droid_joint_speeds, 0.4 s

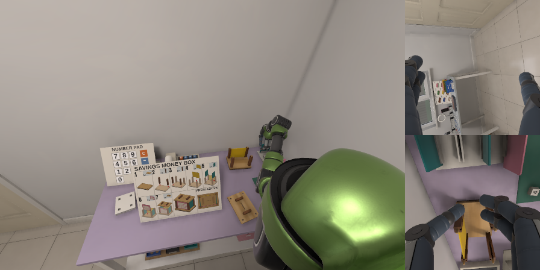R joints 59 42 66 22 -74 150, 464 -775 150, 2 5 -100, -88 47 0, 21, tips 0 -20 146, 12 18 146, -12 18 146. L joints 36 -7 135 0 -104 -1, 446 486 202, 73 53 -44, -36 -26 -90, 126, tips 0 75 145, 12 -74 147, -12 -74 147. Torso joints 578. Base. Head -35 40. Camera 102 -51 834, 63 -44 -64, -57 -82 0

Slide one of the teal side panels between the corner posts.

[0.25, 0.23, -0.59, 0.26, 0.12, -0.34, 0.83, 0.000, 0.000, 0.000, 0.000, 0.000, 0.000, 0.000, 0.000, 0.000, 0.00, 0.00, -0.01, 0.00, 0.00, 0.00, 0.00, 0.000, 0.000, 0.000, 0.000, 0.000, 0.000, 0.000, 0.000, 0.000, 0.000, 0.000, 0.000, 0.000, 0.00, 0.00]
